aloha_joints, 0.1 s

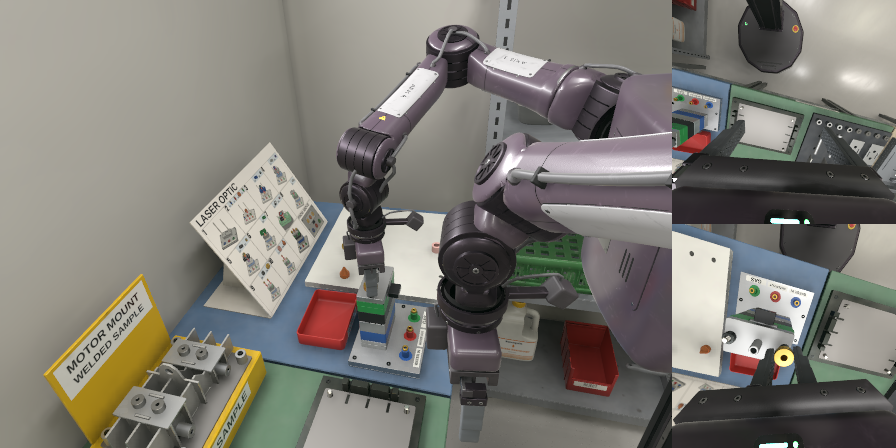R joints 104 42 -115 106 -73 6 143, 460 -188 175, 0 0 -100, -17 98 0, 26. L joints 151 34 -129 139 -54 32 -172, 323 131 303, 0 0 -100, 0 100 0, 110. Torso joints 828. Base. Camera 387 491 782, 15 -82 -56, -99 -12 -9
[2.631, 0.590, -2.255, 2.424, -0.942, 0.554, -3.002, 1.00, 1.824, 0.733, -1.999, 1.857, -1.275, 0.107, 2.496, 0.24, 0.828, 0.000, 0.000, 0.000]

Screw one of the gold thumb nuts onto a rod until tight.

[2.632, 0.592, -2.256, 2.424, -0.942, 0.556, -3.004, 1.00, 1.804, 0.738, -1.974, 1.855, -1.287, 0.097, 2.854, 0.33, 0.827, 0.000, 0.000, 0.000]
